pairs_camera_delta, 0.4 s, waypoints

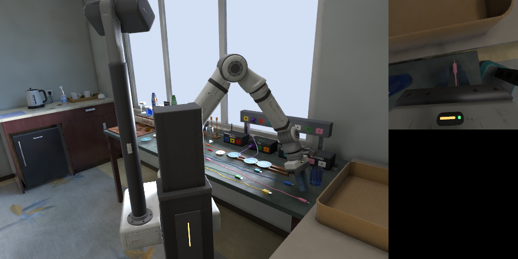R 455 238 983, 29 96 0, -77 23 -59, 22. Base. Camera 615, -6 -95 -30

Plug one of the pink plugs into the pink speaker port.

position x=-1 y=+47 z=+15 rotation rx=+0.0 ry=+0.0 rz=+0.0 | base forward=+0 left=+0 turn_left=+0.0
